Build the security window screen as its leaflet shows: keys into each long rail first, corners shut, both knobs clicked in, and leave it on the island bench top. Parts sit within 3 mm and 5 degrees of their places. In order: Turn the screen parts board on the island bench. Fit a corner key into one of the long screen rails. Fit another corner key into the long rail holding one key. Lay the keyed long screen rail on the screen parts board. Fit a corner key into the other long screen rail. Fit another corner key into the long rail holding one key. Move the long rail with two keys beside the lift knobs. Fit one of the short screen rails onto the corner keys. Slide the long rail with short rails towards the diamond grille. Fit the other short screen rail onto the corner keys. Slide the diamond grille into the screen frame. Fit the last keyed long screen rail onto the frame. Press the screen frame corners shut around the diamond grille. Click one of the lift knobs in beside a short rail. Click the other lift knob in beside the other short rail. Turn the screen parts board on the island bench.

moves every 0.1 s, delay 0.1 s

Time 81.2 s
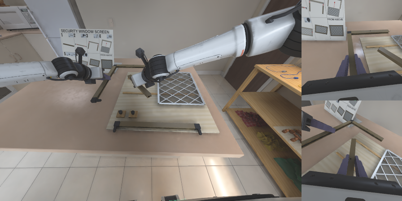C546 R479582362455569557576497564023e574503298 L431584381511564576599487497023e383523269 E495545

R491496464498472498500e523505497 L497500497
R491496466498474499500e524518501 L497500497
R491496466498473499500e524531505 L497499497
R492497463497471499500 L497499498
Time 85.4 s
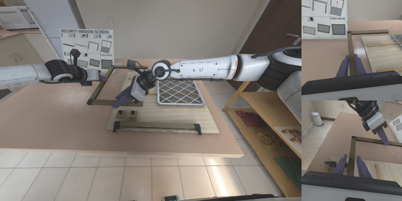C546 R458585331424565504505499600040e579528304 L428585379511563577599487497023e381524266 E495545

R516477501500502500500
R530478508500507500500
R543486516500513500460e534478483
R550496522500517500500 L503500501
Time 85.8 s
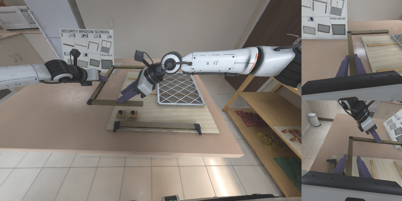C546 R468577334425565510513499599040e586524302 L428585379511563577599487497023e381524266 E495545

R551504524500519500500 L505500503
R552508525500520500500 L508501504500500500500
R552508525500520500500 L509502505
R553508525499520500500 L511502506
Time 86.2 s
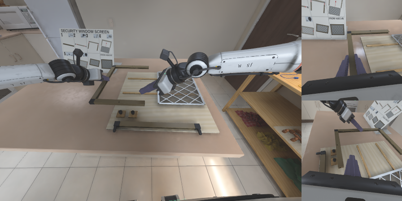C546 R490579345431564532541499591000e601515293 L431585380510563577599487497023e382524267 E495545

R553508525499520500500 L512502506500500500500
R553508525500520499500e521503483 L514503507
R554507524500520499500e520506483 L514503507
R554508524500521500500e518510485 L513503507501500500500
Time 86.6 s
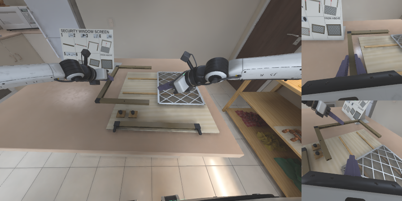C546 R517582357445565553569500572000e614516282 L437587384510564577599488497023e388525273 E495545

R554508524500521500500e517512486 L512503507
R554508524500520500500e515512487 L512504506500500500500
R555507524500520500500e513512488 L511504505
R555507523500520500500e510510490 L509504504
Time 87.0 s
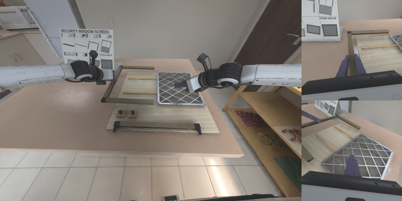C546 R537585367461564566586500551000e619520278 L441589387509564577599489497023e391526276 E495545

R555507522500520499500e507509493 L508504503
R555507522500521499500e505509496 L506505503
R554508521500520500500e503507498 L505505502
R549507519501518500500e501503499 L503505501
